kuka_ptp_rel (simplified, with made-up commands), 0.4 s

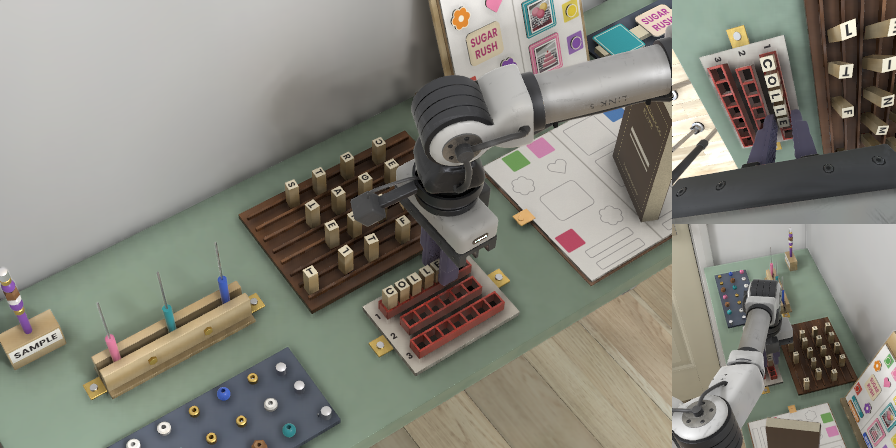R joints 51 103 -93 111 -79 83 -22, 703 36 792, 0 0 -100, 99 -16 0, 19. Torso joints 497. Camera 247 573 1769, 46 -40 -79, -67 -74 -2

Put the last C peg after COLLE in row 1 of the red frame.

PTP_REL {A1 -0.66, A2 1.76, A3 2.65, A4 -3.12, A5 2.25, A6 3.26, A7 -7.61}
